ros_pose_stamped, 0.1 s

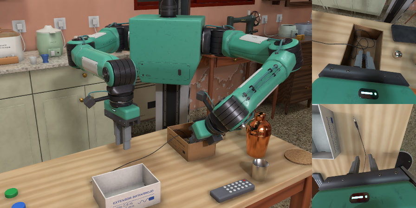R 756 8 878, 0 0 -100, -60 -80 0, 28. L 619 202 842, -53 -48 -70, -67 74 0, 11. Camera 1542 287 1308, -91 -21 -35, -22 97 0
right_pose: {position: {x: 0.7555, y: 0.0079, z: 0.8776}, orientation: {x: -0.948, y: 0.318, z: 0.000, w: 0.001}}
right_gripper: {position: 0.0280}
left_pose: {position: {x: 0.6193, y: 0.2023, z: 0.8424}, orientation: {x: 0.328, y: -0.861, z: 0.141, w: 0.363}}
left_gripper: {position: 0.0111}

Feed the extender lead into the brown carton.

right_pose: {position: {x: 0.7592, y: 0.0076, z: 0.8481}, orientation: {x: -0.946, y: 0.323, z: -0.004, w: -0.001}}
left_pose: {position: {x: 0.6193, y: 0.2023, z: 0.8424}, orientation: {x: 0.329, y: -0.861, z: 0.140, w: 0.362}}
left_gripper: {position: 0.0071}
